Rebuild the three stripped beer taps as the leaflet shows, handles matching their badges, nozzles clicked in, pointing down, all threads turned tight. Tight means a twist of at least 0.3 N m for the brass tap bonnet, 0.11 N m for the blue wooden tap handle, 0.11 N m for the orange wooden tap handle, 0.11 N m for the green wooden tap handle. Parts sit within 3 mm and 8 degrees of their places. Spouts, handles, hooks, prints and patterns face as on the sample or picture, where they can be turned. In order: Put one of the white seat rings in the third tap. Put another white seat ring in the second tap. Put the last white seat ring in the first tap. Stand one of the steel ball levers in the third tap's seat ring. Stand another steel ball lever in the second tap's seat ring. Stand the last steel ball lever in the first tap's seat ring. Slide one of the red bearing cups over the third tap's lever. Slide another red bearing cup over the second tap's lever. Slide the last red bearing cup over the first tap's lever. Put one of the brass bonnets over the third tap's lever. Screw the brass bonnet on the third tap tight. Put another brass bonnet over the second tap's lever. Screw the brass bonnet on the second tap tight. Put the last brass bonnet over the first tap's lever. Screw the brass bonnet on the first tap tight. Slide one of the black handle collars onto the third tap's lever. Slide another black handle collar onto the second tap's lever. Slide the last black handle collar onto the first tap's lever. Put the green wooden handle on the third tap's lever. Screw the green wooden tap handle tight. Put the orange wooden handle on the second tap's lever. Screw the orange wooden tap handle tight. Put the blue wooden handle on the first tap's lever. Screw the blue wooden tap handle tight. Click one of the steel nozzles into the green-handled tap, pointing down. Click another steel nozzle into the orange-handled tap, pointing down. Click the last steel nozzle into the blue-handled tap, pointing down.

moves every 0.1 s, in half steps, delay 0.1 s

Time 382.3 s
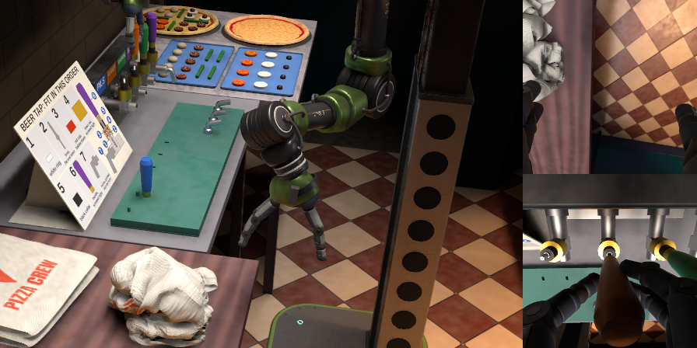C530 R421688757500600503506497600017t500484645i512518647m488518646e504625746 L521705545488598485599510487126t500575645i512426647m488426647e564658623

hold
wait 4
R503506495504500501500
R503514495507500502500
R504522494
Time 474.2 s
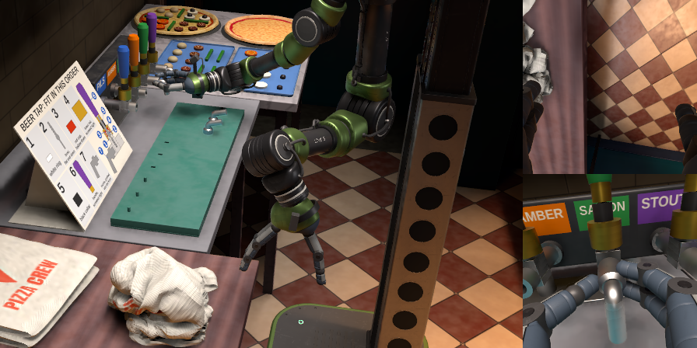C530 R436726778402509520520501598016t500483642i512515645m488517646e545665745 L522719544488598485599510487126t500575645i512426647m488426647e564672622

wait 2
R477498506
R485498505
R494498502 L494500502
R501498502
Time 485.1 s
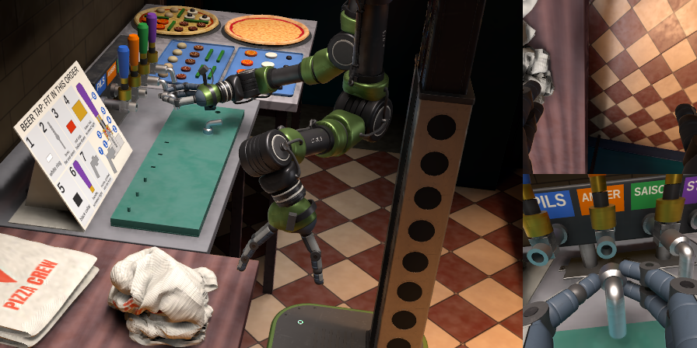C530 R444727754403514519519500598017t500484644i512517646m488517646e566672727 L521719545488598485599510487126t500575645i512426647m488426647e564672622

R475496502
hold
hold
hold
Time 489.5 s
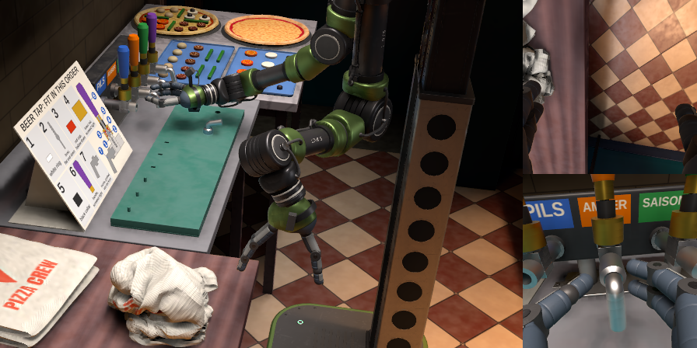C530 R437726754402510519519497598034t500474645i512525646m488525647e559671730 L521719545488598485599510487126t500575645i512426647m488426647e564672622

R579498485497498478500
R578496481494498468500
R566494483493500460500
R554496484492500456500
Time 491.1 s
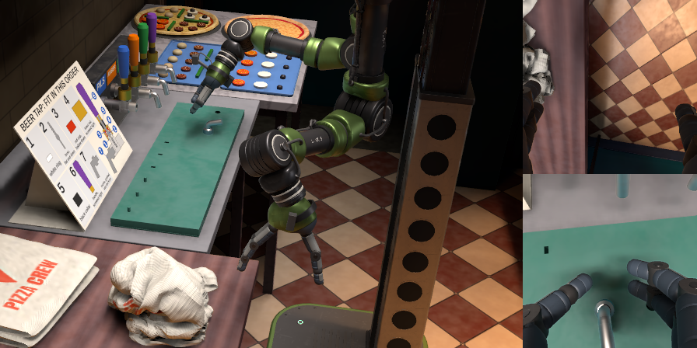C530 R468728743457590509516498599034t500474645i512525646m488525647e574672723 L521719545488598485599510487126t500575645i512426647m488426647e564672622

R523504486491500454500
R521504487491500454500
R522506489491500454500
R520508489491498454500
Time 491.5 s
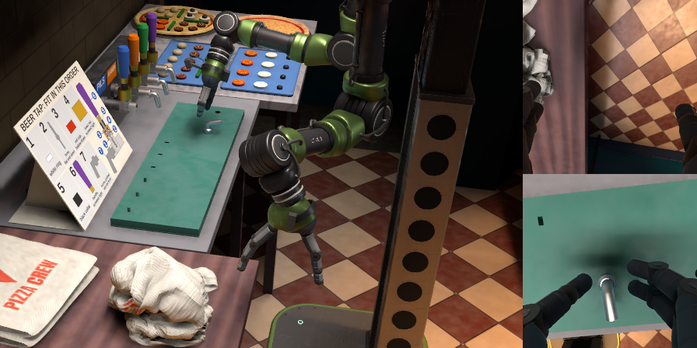C530 R472729741483598504515499599034t500474645i512525646m488525647e565672726 L521719545488598485599510487126t500575645i512426647m488426647e564672622

R518508490493498458500
R514508491493500465500
R512510492495500472500
R511512494496500480500
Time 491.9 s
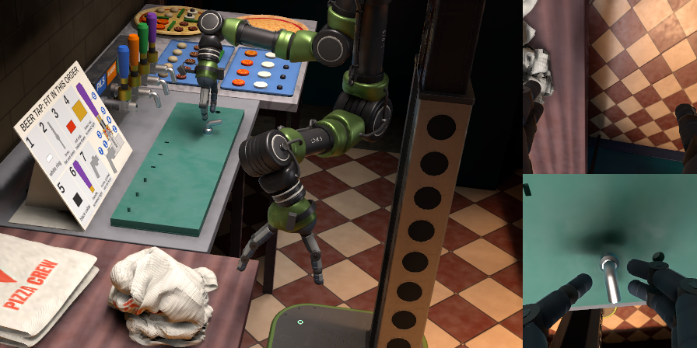C530 R475731739505600500515499599034t500474645i512525646m488525647e556671729 L521719545488598485599510487126t500575645i512426647m488426647e564672622

R508510498
R504506499
hold
R500498500500500500500
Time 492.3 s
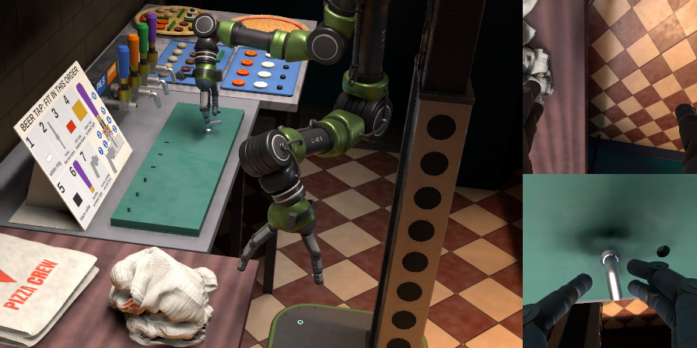C530 R476732739510599499514500599034t500474645i512525646m488525647e554670729 L521719545488598485599510487126t500575645i512426647m488426647e564672623

hold
hold
R501510502
R501522502
R501534502
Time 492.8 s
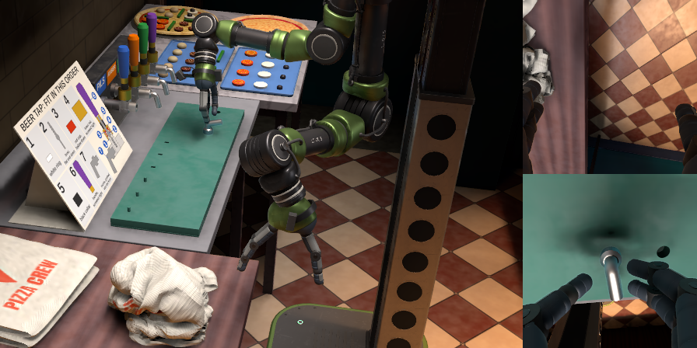C530 R475733739510599499514500599034t500474645i512525646m488525647e554670730 L521719545488598485599510487126t500575645i512426647m488426647e564672623

R501540502
R503540501
R502536499
R502526499
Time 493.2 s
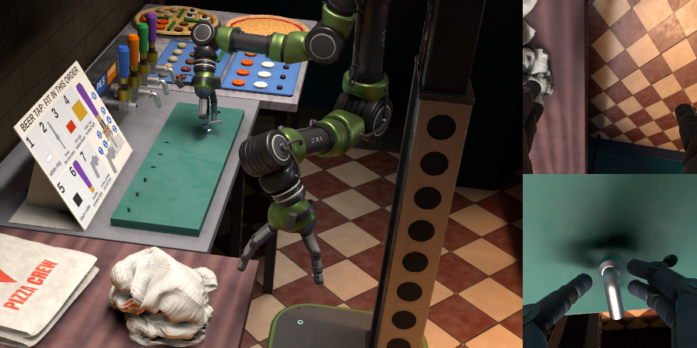C530 R475740739510599499514500599034t500474645i512525646m488525647e553670730 L521719545488598485599510487126t500575645i512426647m488426647e564672623

R502516499
hold
hold
hold
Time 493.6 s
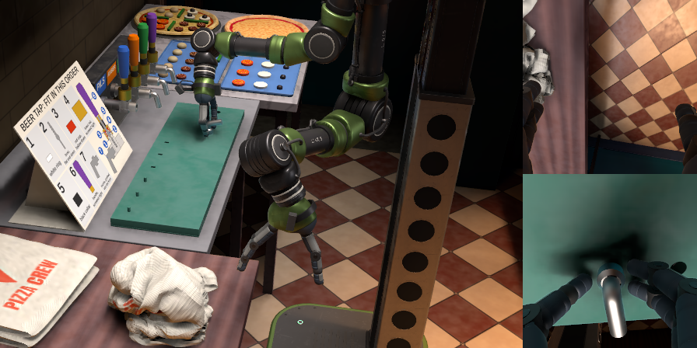C530 R475743739510599499514500599034t500474645i512525646m488525647e552670730 L521719545488598485599510487126t500575645i512426647m488426647e564672623

R502500499t500505500i500496500m500495500
hold
Rm500495500
Rt500505500i500496500m500494500
Rt500505500i500496500m500495500
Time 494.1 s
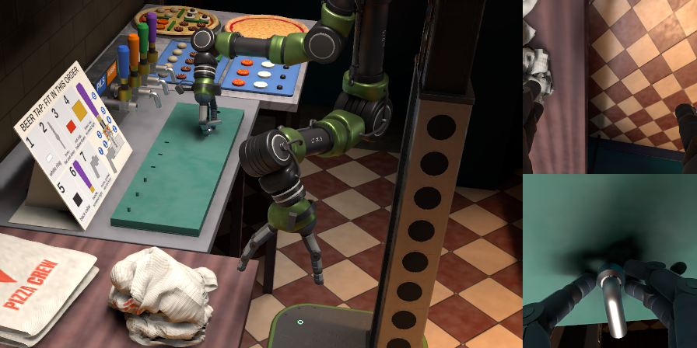C530 R475743739510599499514500599025t500478645i512522646m488520647e552670730 L521719545488598485599510487126t500575645i512426647m488426647e564672623

Rt500505500i500496500m500494500
Rt500499500i500496501m500499500
Ri500496500
Rt500507498i500496499m500493498
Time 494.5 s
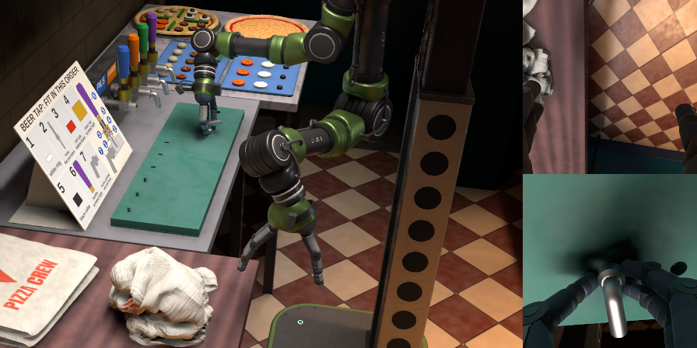C530 R475742739510599499514500599022t500480646i512519647m488518648e552670730 L521719545488598485599510487126t500575645i512426647m488426647e564672622

Rt500521491i500488495m500484493
Rt500531484i500480491m500476489
Rt500528486i500481492m500478490
R503492501t500522490i500485494m500481492
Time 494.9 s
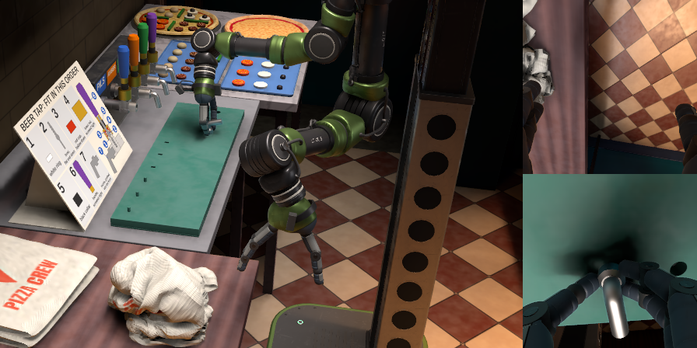C530 R475743739510599499514500599017t500483644i512517646m488517647e552670730 L521719545488598485599510487126t500575645i512426647m488426647e564672622

R503480501
R500464500501500504500
R497452499501502510500
R492448494502502520500
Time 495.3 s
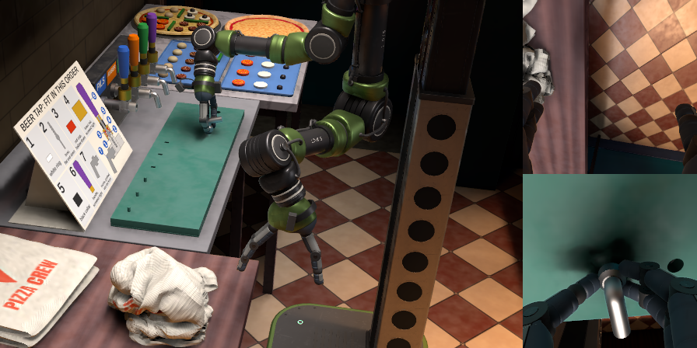C530 R475739739509600499514500599017t500483644i512517646m488517647e554670729 L521719545488598485599510487126t500575645i512426647m488426647e564672623

R485456492504502532500t500524489i500482493m500478491
R482466489505502541500t500527486i500479491m500476489
R479476488506502544500t500530485i500477490m500474488
R477480488505502547500
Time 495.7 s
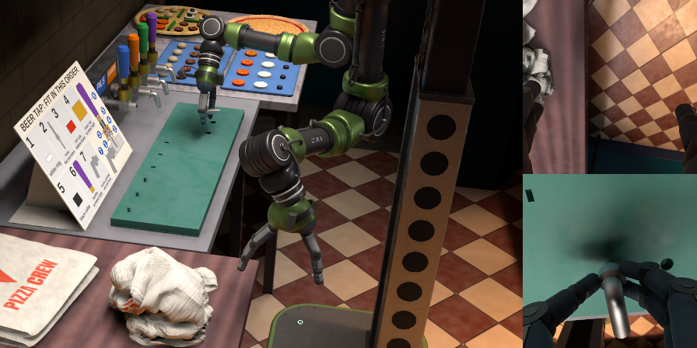C530 R472732738490600501516500599017t500483644i512517646m488517647e563672726 L521719545488598485599510487126t500575645i512426647m488426647e564672623

R477484488505502547500
R476488491505502549500t500529485
R476490491507502548500
R475492489507502548500
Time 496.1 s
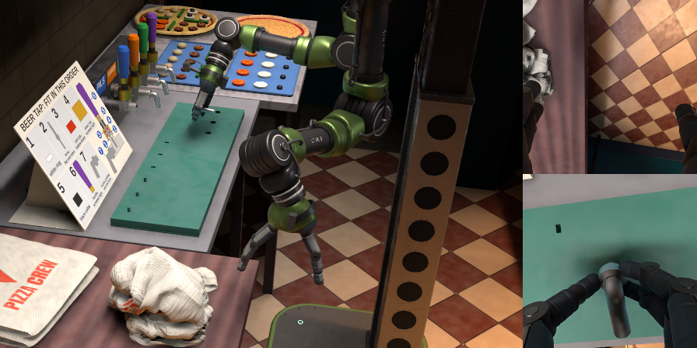C530 R467730736463593505517501599016t500483644i512517646m488517647e573672723 L521719545488598485599510487126t500575645i512426647m488426647e564672622

R475492489507502546500
R475494489505504547500
R473494490505502549500
R473496488505502549500
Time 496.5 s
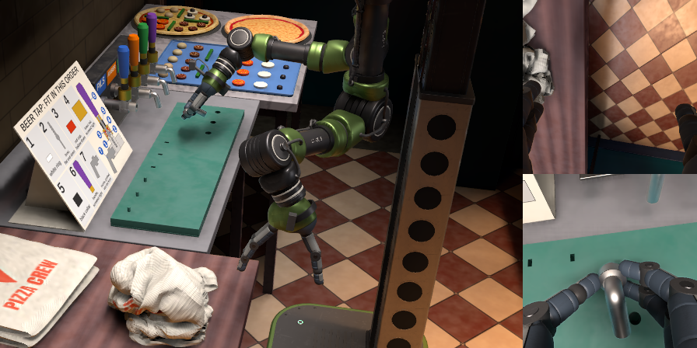C530 R461728734439579509518502598016t500483644i512517646m488517647e581672721 L521719545488598485599510487126t500575645i512426647m488426647e564672622

R471496488507502548500
R469496489507504546500
R470498491507502546500
R467500490505502547500
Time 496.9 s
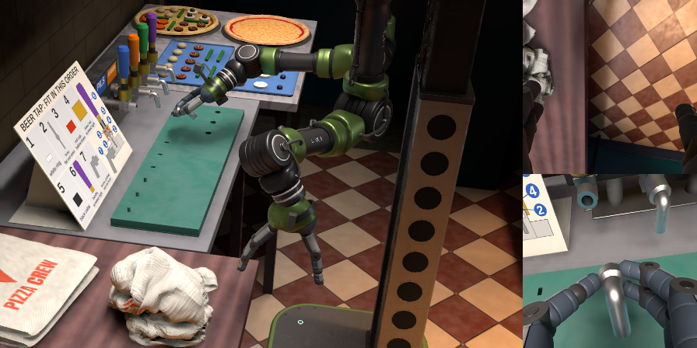C530 R455727732420558513518504598016t500483644i512517646m488517647e583672720 L521719545488598485599510487126t500575645i512426647m488426647e564672622

R463500491505502549500
R460500492505502549500
R456498493507502546500
R454500494505502542500
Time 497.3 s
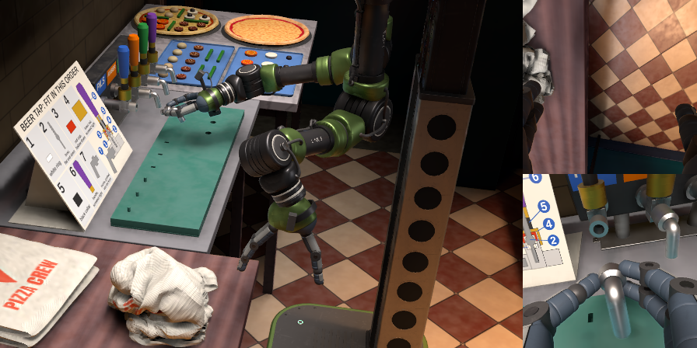C530 R448727730407533515518506598016t500483644i512517646m488517647e578672722 L521719545488598485599510487126t500575645i512426647m488426647e564672622

R453498497505502536500t500528485i500476489
R458498499505502528500
R465496501504502518500
R476496504501502510500
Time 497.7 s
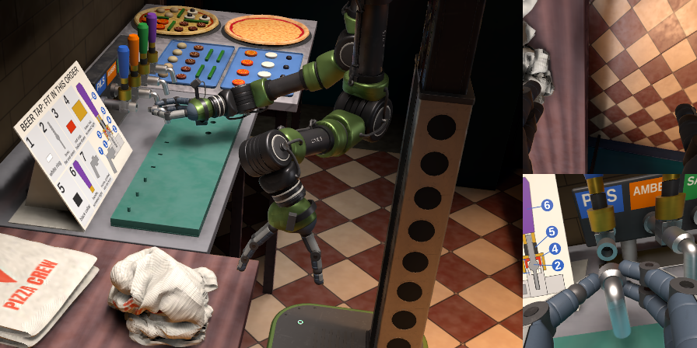C530 R440727730402513517518507598016t500483644i512517646m488517647e567672724 L521719545488598485599510487126t500575645i512426647m488426647e564672622

R488496502
hold
hold
hold
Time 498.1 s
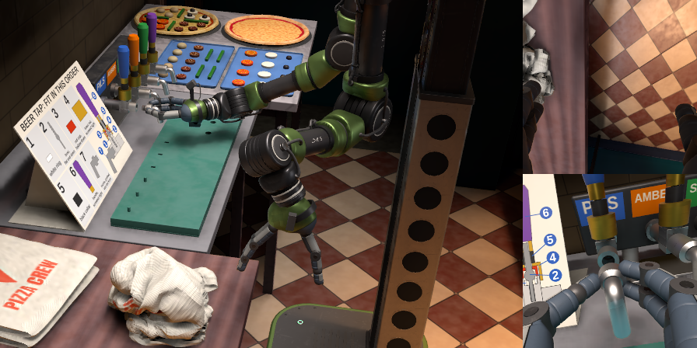C530 R438726730402510518519507598016t500483644i512517646m488517647e565672725 L521719545488598485599510487126t500575645i512426647m488426647e564672623

R497498499498500501500
R494498500495502504500
R489498499
R485496501495504504500
R481496500496502501500
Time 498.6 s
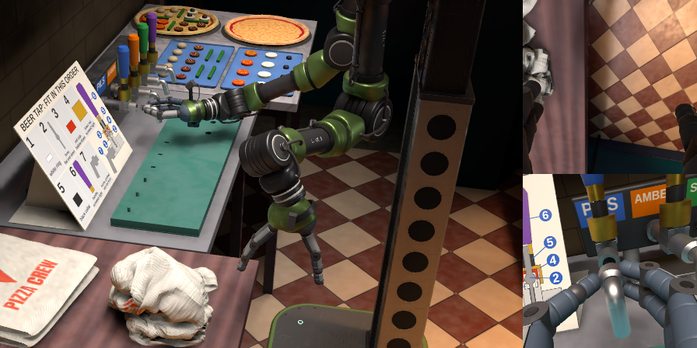C530 R436726730402509518519509598016t500483644i512517646m488517647e562672725 L521719545488598485599510487126t500575645i512426647m488426647e564672622

R476496504
R474498504
R475500506
R474498504
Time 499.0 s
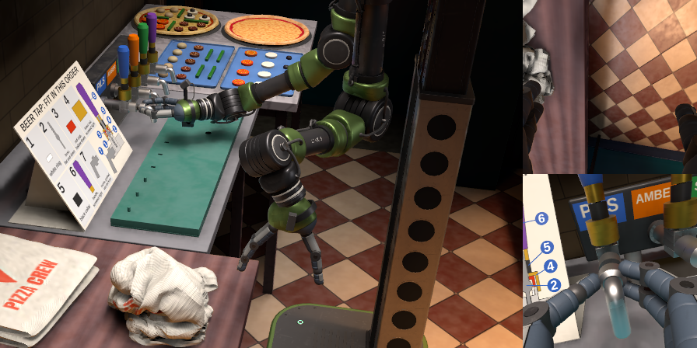C530 R432726731402509519520511597016t500483644i512517646m488517647e558671726 L521719545488598485599510487126t500575645i512426647m488426647e564672622

R474496504
R472496505
R470496506t500529484i500477490
R466496507
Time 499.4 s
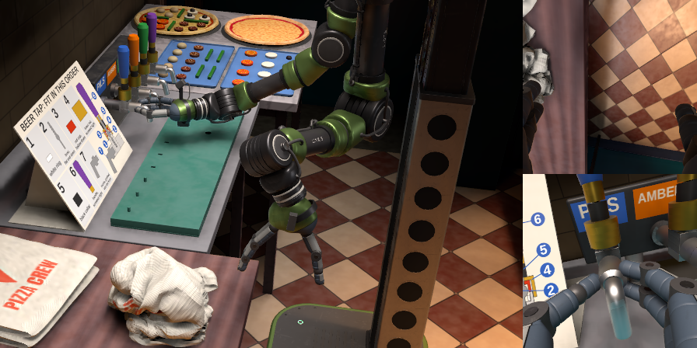C530 R430726731402509519520511597016t500484644i512517646m488517647e554671726 L522719544488598485599510487126t500575645i512426647m488426647e564672622

R466498507
hold
hold
hold
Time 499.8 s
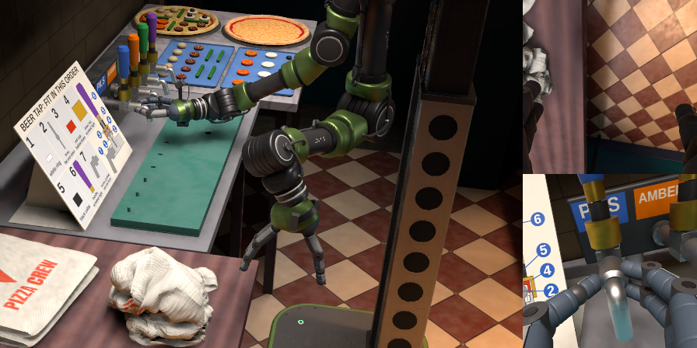C530 R429726731402509519520511597016t500485643i512518645m488518647e554670726 L522719544488598485599510487126t500575645i512426647m488426647e564672622

R477496507
R485496505
R493498504
R501498502
R505498503
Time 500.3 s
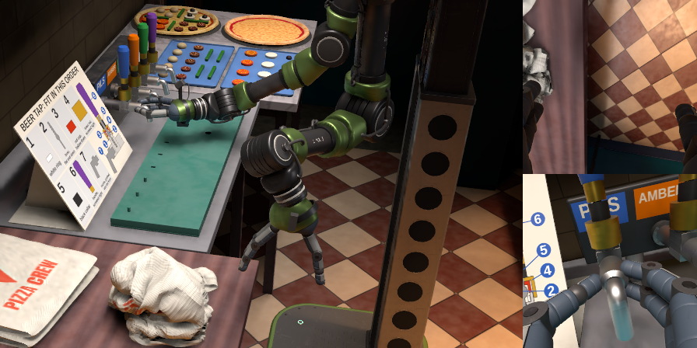C530 R430726731402509519520511597016t500485643i512518645m488518647e555671726 L521719544488598485599510487126t500575645i512426647m488426647e564672622

R505498503
R505498503
R504498501
hold
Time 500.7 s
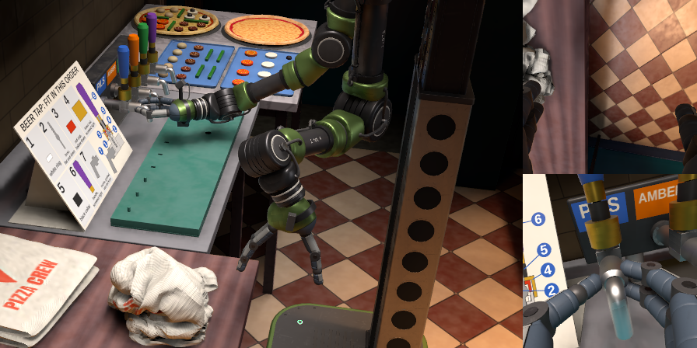C530 R430726731402509519520511597016t500485643i512518646m488518647e556671726 L521719544488598485599510487126t500575645i512426647m488426647e564672622

hold
Rt500515494i500488496m500486495
Rt500499500i500499500m500499500
R507498502t500499500i500501500m500501500
Rt500498500i500503500m500503500
Rt500498500i500504500m500504500
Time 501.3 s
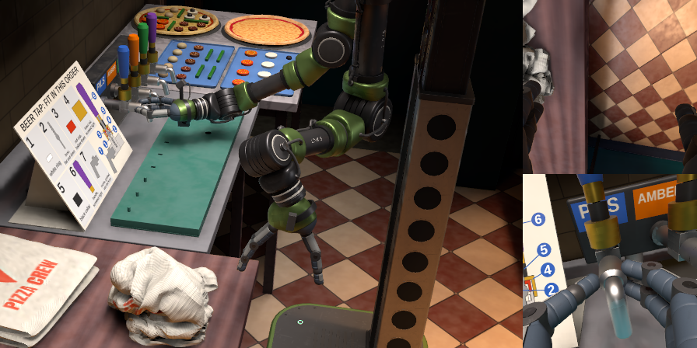C530 R430726731402509519520511597021t500482644i512520646m488520647e556671726 L521719545488598485599510487126t500575645i512426647m488426647e564672623

Rt500492500i500508500m500510499
Rt500480501i500516500m500517499
Rt500480501i500516500m500516499
Rt500486501
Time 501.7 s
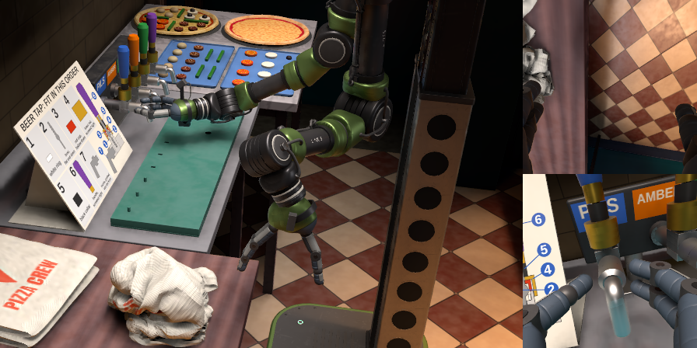C530 R431726731402509519520511597050t500466645i512533646m488534647e557671726 L521719545488598485599510487126t500575645i512426647m488426647e564672622

hold
hold
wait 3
R508498499
R518498496
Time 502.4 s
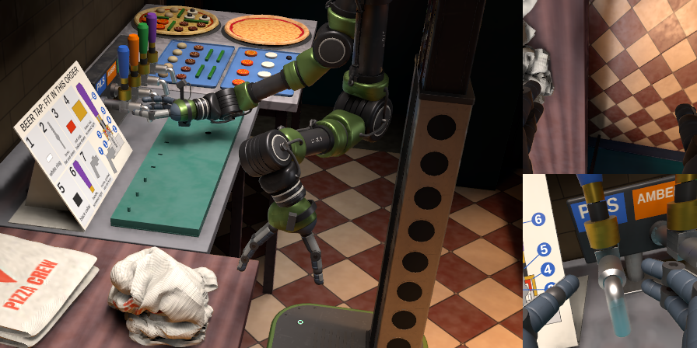C530 R431726731402509519520511597061t500461645i512539646m488539646e557671726 L521719545488598485599510487126t500575645i512426647m488426647e564672622

R538498494
R565494492
R587482488
R601464488
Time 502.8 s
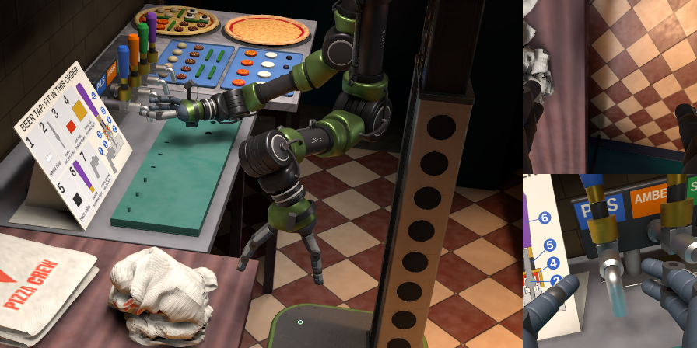C530 R440725729402510519520511597061t500461645i512539646m488539646e567672724 L521719545488598485599510487126t500575645i512426647m488426647e564672623

R601448486
R595438488
R578438489
R565446492
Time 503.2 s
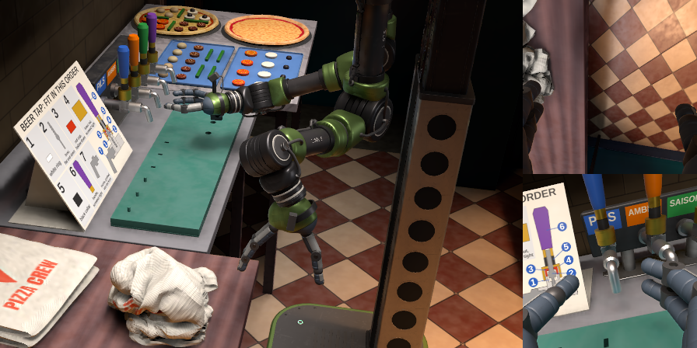C530 R456716727402510519520511597061t500461645i512539646m488539646e588671720 L521719544488598485599510487126t500575645i512426647m488426647e564672622

R546462493
R530480496
R516492499
hold
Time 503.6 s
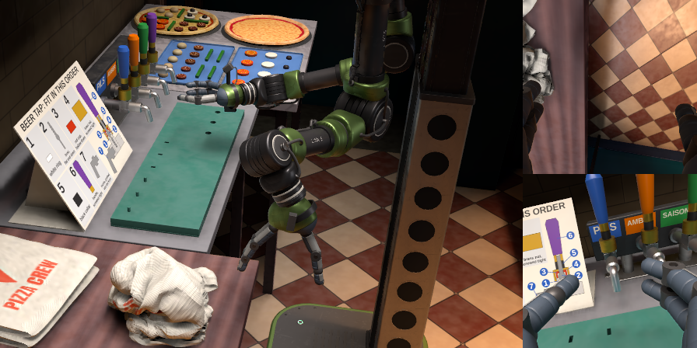C530 R462711726402509519520511597061t500461645i512539646m488539646e596669719 L521719544488598485599510487126t500575645i512426647m488426647e564672622

hold
hold
hold
hold
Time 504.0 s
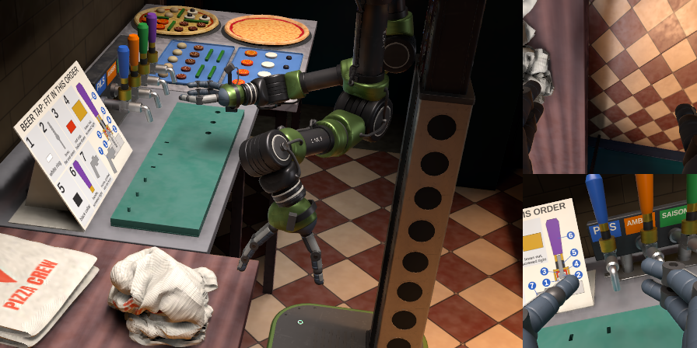C530 R462711726402509519520511597061t500461645i512539646m488539646e596669719 L521719544488598485599510487126t500575645i512426647m488426647e564672622

hold
hold
R501500502
hold
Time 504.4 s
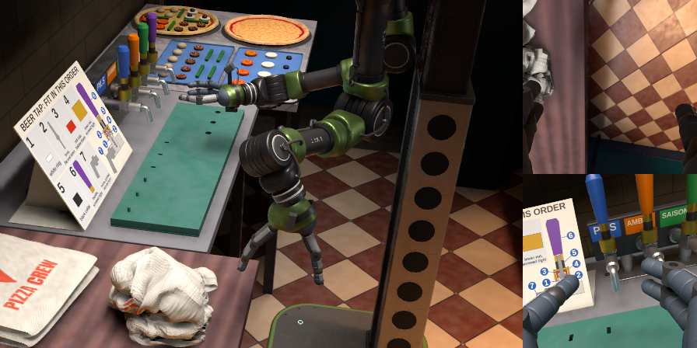C530 R462711726402509519520511597061t500461645i512539646m488539646e596669719 L521719544488598485599510487126t500575645i512426647m488426647e564672622

hold
hold
hold
hold
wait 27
done
